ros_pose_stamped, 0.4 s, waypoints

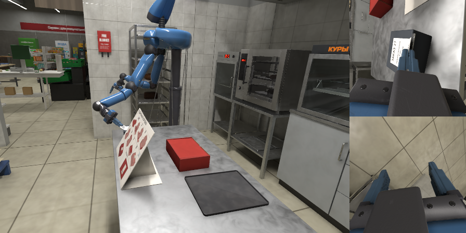R 554 -87 944, 47 1 -88, 88 2 47, 80. L 182 699 897, -83 24 -50, 54 14 -83, 0. Base. Camera -340 1993 1398, 10 -95 -30, -99 -12 4
right_pose: {position: {x: 0.5543, y: -0.0869, z: 0.9440}, orientation: {x: 0.678, y: 0.694, z: 0.175, w: 0.169}}
right_gripper: {position: 0.0804}
left_pose: {position: {x: 0.1820, y: 0.6986, z: 0.8971}, orientation: {x: -0.610, y: -0.615, z: 0.240, w: 0.438}}
left_gripper: {position: 0.0004}
base: {forward: 0.0000, left: 0.0000, turn_left: 0.000}

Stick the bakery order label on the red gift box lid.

right_pose: {position: {x: 0.5541, y: -0.0870, z: 0.9441}, orientation: {x: 0.678, y: 0.694, z: 0.176, w: 0.169}}
left_pose: {position: {x: 0.1803, y: 0.6983, z: 0.9300}, orientation: {x: -0.612, y: -0.613, z: 0.239, w: 0.438}}
left_gripper: {position: 0.0000}
